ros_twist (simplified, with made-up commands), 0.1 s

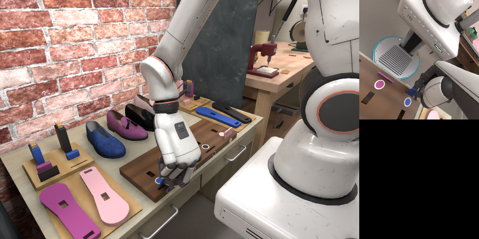R 360 140 68, 32 16 -93, -95 5 -32, 0, tips 21 56 177, 34 75 178, 9 77 177, -15 61 79, -31 60 73. Base. Camera 28 453 495, 60 -64 -48, -73 -68 0

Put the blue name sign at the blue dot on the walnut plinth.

twist: {linear: {x: 0.003, y: -0.003, z: -0.004}, angular: {x: -0.02, y: 0.27, z: -0.01}}
gripper: {position: 0.000}
thumb: {thumb_x: 0.000, thumb_y: 0.000, thumb_z: 0.000}
index: {index_x: 0.000, index_y: 0.000, index_z: 0.000}
middle: {middle_x: 0.000, middle_y: 0.000, middle_z: 0.000}
ring: {ring_x: 0.000, ring_y: 0.000, ring_z: 0.000}
little: {little_x: 0.000, little_y: 0.000, little_z: 0.000}
cmd_vel: {linear: {x: 0.000, y: 0.000}, angular: {z: 0.00}}
